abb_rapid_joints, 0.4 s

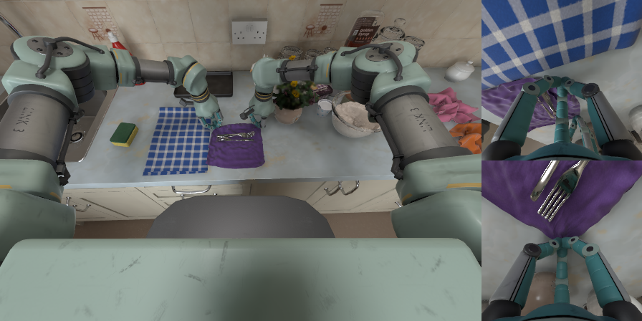R joints 89 13 -115 69 117 -77 66, 587 -78 926, 4 0 -100, 98 20 4, 0, tips 0 -5 147, 5 3 147, -4 3 148. L joints 91 22 -117 79 -97 62 51, 580 103 935, 7 -18 -98, 97 26 2, 0, tips 0 5 148, 7 -4 147, -6 -2 148. Torso joints 468. Base. Head 0 60. Camera 94 0 1486, 50 0 -87, 0 -100 0
T_ROB_R: MoveAbsJ [88.8,12.7,-114.8,69.4,117.3,-76.6,66.3], vmax, fine, tool0;
T_ROB_R: g_MoveTo 0.0;
T_ROB_R: Set_thumb [0.0,-5.0,146.9];
T_ROB_R: Set_index [5.1,2.9,146.5];
T_ROB_R: Set_middle [-4.4,3.3,147.6];
T_ROB_L: MoveAbsJ [91.5,22.3,-117.5,78.7,-96.6,62.4,50.7], vmax, fine, tool0;
T_ROB_L: g_MoveTo 0.0;
T_ROB_L: Set_thumb [0.0,5.4,147.7];
T_ROB_L: Set_index [6.9,-4.3,146.7];
T_ROB_L: Set_middle [-6.2,-2.1,148.5];
Set_torso [467.6];
Set_base [0.0,0.0,0.0];
Set_head [-0.1,59.9];

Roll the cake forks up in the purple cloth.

T_ROB_R: MoveAbsJ [89.4,15.4,-114.1,73.1,116.1,-74.5,67.0], vmax, fine, tool0;
T_ROB_R: g_MoveTo 56.1;
T_ROB_R: Set_thumb [0.0,28.6,120.1];
T_ROB_R: Set_index [-33.0,-19.2,105.6];
T_ROB_R: Set_middle [36.2,-20.8,102.8];
T_ROB_L: MoveAbsJ [92.4,21.7,-118.0,77.9,-95.6,64.6,46.8], vmax, fine, tool0;
T_ROB_L: g_MoveTo 56.6;
T_ROB_L: Set_thumb [0.0,-29.7,119.6];
T_ROB_L: Set_index [-32.5,19.4,105.8];
T_ROB_L: Set_middle [35.8,21.0,102.5];
Set_base [-0.1,0.0,0.0];
